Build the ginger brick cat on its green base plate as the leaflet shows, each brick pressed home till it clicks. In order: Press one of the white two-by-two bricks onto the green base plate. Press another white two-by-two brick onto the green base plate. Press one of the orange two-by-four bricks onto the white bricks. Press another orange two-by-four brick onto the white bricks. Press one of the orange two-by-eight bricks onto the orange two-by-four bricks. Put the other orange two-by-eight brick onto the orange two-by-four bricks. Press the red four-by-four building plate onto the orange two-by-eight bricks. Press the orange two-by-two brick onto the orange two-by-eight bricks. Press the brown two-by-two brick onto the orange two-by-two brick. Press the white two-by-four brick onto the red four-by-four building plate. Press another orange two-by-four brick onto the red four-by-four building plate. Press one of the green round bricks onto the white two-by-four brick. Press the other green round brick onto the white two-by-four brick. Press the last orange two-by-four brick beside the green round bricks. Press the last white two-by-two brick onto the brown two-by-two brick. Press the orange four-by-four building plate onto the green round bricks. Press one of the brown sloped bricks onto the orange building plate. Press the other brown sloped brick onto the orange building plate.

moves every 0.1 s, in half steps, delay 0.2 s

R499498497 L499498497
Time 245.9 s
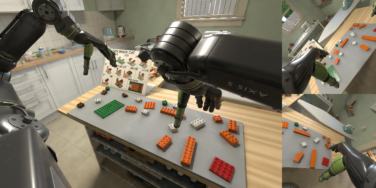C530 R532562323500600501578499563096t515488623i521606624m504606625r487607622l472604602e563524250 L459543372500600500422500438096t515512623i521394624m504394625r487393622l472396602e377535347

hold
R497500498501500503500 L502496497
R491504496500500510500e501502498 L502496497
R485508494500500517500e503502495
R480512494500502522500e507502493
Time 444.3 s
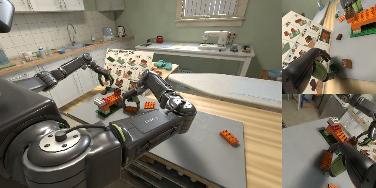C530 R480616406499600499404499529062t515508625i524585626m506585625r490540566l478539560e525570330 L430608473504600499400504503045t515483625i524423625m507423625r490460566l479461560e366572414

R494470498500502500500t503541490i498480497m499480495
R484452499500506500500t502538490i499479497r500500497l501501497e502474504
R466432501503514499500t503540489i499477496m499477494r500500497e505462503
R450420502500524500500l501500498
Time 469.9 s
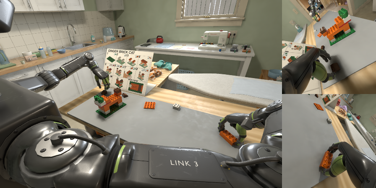C530 R587615348499600500470499595060t515510625i524585626m506585625r490540566l479539560e544557275 L427608460503600498415503552046t515484624i524423625m506423625r490460566l478461559e369571415

R412468536500490500500i499478497
R400474540500488500500r500500497l500500498e501484488
R398476542502488501500r499500497l500500498
R400478540502490501500
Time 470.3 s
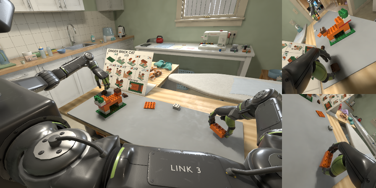C530 R574608354500600500466500594057t515512625i523584625m506584625r491540561l480539555e544555270 L427608460503600498415503552046t515484624i524423625m506423625r490460566l478461559e369571415

R401480541500490500500i498479497r500501497l500501498
R400478540499488502500
R400478540501488503500
R400478540502488501500r499501499l500501499e501486534
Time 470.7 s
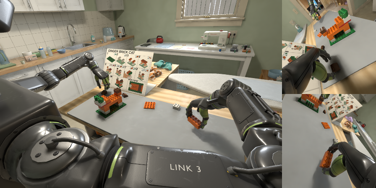C530 R552604363500600501458499591057t515512625i524584625m506584625r490540559l479539553e544553271 L427608460503600498415504552046t515484624i524423625m506423625r490460566l478461559e369571415

R400478540500488500500
R400478540500490500500
R401480538500490500500r500501499l500501499
R400480540502488501500
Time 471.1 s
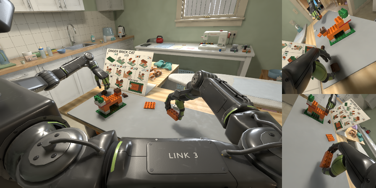C530 R530600372499600500450499586057t515512625i523584625m506584625r490541557l479541552e545550278 L427608460503600498415504552046t515484624i524423625m506423625r490460566l478461559e369571415

R401480541502488501500e493484566
R402478540500490500500e489476568
R401478538500490500500e484480576
R401480538502488501500e481482574
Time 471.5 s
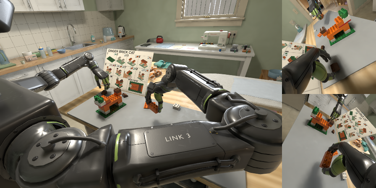C530 R508596382499600500443499582057t515512625i523584625m506584625r490542556l478542551e544548291 L427608460503600498415504552046t515484624i524423625m506423625r490460566l478461559e369571415

R400478540502488501500
R402480540500490500500
R402480540500490500500
R401478538502488501500
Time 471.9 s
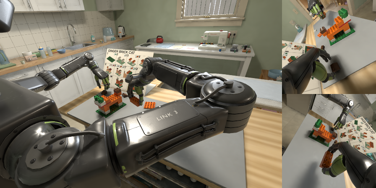C530 R489592390499600500437499577057t515512625i523584625m506584625r490542556l478542551e539543308 L427608460503600498415504552046t515484624i524423625m506423625r490460566l478461559e369571415

R403480538502488501500e451482575
R403480538502490501500
R405482536502490501500
R414498533502492501500
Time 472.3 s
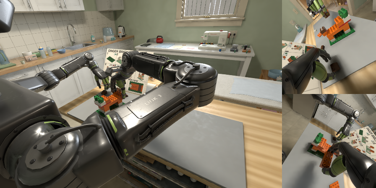C530 R464587400499600500429499571057t515512625i523584625m506584625r490542556l478542551e530539325 L427608460503600498415504552046t515484624i524423625m506423625r490460566l478461559e369571415

R430514527500494500500
R459528513e470508530
R490532500502498501500
R502522497
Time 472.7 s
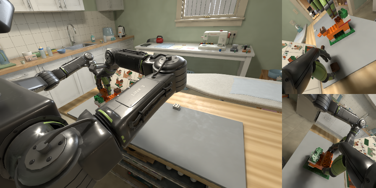C530 R445587409499600499425500566057t515512625i523584625m506584625r490542556l478542551e517539339 L426608461503600498415504552046t515484624i524423625m506423625r490460566l478461559e369571415

R503512495
R501504496
hold
R501504498
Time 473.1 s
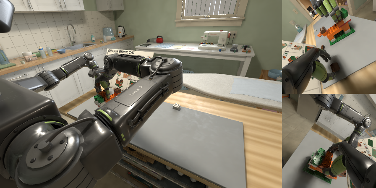C530 R444592409499600500424499565057t515512625i523584625m506584625r490542556l478542551e516541341 L427608460503600498415504552046t515484624i524423625m506423625r490460566l478461559e369571415

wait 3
R501500496
R502498494
R502500489
R504502488502502501500
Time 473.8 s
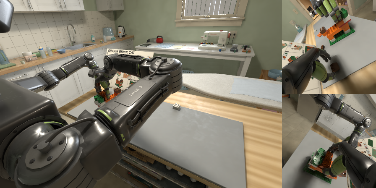C530 R444592409499600500424499566057t515512625i523584625m506584625r490542556l478542551e516541341 L427608460503600498415504552046t515484624i524423625m506423625r490460566l478461559e369571415

R502502489
R499504494500500500500
R498502499
R498502499
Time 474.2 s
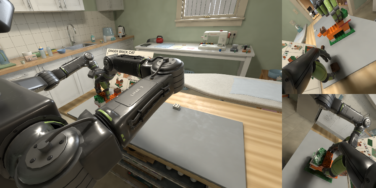C530 R444593408498600501425498566057t514512625i523584625m506585625r490542556l478542551e517541340 L426608460503600498415504552046t515484624i524423625m506423625r490460566l478461559e369571415

R501502496
R503502495
hold
R499504497
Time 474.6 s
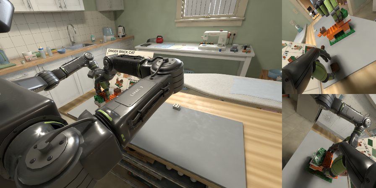C530 R444593408499600500425499566057t514512625i523584625m506584625r490542556l478542551e517541340 L426608460503600497415504552046t515484624i524423625m506423625r490460566l478461559e369571415

R499512497
R502520497
R499524497496500495500
R499526497491500492500
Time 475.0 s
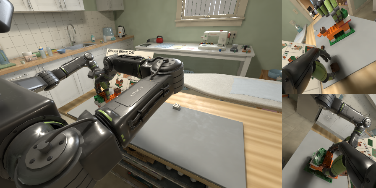C530 R444593408499600501425498566057t514512625i523584625m506584625r490542556l478542551e517541340 L427608460503600498415504552046t515484624i524423625m506423625r490460566l478461559e369571415

R499526497493500493500
R501524496497500498500
R503524492505500506500
R506524492510498514500
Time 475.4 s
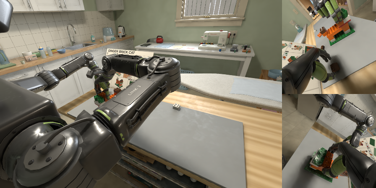C530 R443594408502600498425503566057t514511624i523583625m506583625r490542556l478542551e515541342 L426608460503600498415504552046t515484624i524423625m506423625r490460566l478461559e369571415

R506524495508498510500
R505522496502500501500
R502522497491500492500
R501522498486500485500
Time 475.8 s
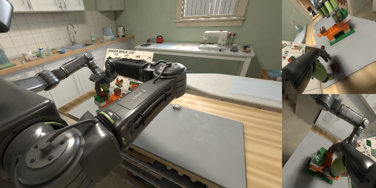C530 R444595408495600505425493566057t514511624i523583625m506583625r490542556l478542551e519544339 L427608460503600498415504552046t515484624i524423625m506423625r490460566l478461559e369571415

R502520497493500493500e489496509
R503518495501500503500e504504498
Re504508498
hold
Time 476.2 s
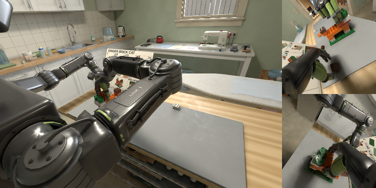C530 R444595408500600500425500566057t514511624i523583625m506583624r490542556l478542551e516542341 L426608460503600498415504552046t515484624i524423625m506423625r490460566l478461559e369571415

hold
hold
R503512495t503532493i499485499m500485497r500501500
R503506495t501511499i500495500m500495499r500501500
R503504495t500499500i500501500m500501500r500499500
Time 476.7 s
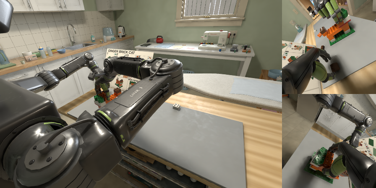C530 R444595408499600501425498566057t514511624i523583625m506583625r490542556l478542551e517542340 L426608460503600498415504552046t515484624i524423625m506423625r490460566l478461559e369571415

Rt500497500i500503500m500503500r500499500
R502500494t500495500i500504500m500504500
R502490497t500487499i500511500m500511500r500499504l500498504
R504468498t501491500i500510500m500512501l500499503
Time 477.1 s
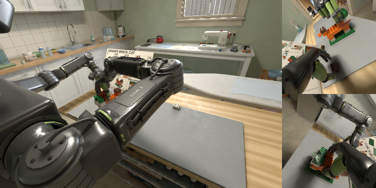C530 R444595408499600500425499566062t514509624i523586625m506586625r490542556l478542551e517542340 L426608461503600497415504552046t515484624i524423625m506423625r490460566l478461559e369571415

R509452497500504500500t501495500i500504500m500505501r500499507l501498506
R531446497500516500500t501501500i500498500m500498500r500499505
R556452497500528500500t500502500m500495500r500500504l500500503
R576472496500536500500r500500502l500500502
